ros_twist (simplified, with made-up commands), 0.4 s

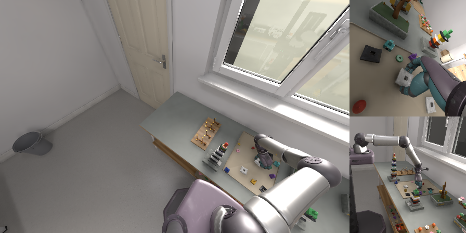R 584 -156 31, 0 0 -100, -31 -95 0, 45, tips 15 14 124, 23 75 125, 6 75 125, -9 40 57, -21 40 52. Base. Camera 3 198 932, 47 37 -80, 61 -79 0

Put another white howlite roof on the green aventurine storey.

twist: {linear: {x: 0.001, y: 0.000, z: 0.044}, angular: {x: 0.00, y: 0.00, z: 0.00}}
gripper: {position: 0.031}
thumb: {thumb_x: 0.000, thumb_y: 0.000, thumb_z: 0.000}
index: {index_x: 0.000, index_y: 0.000, index_z: 0.000}
middle: {middle_x: 0.000, middle_y: 0.000, middle_z: 0.000}
ring: {ring_x: -0.001, ring_y: 0.006, ring_z: -0.001}
little: {little_x: -0.001, little_y: 0.003, little_z: -0.001}
cmd_vel: {linear: {x: 0.000, y: 0.000}, angular: {z: 0.000}}
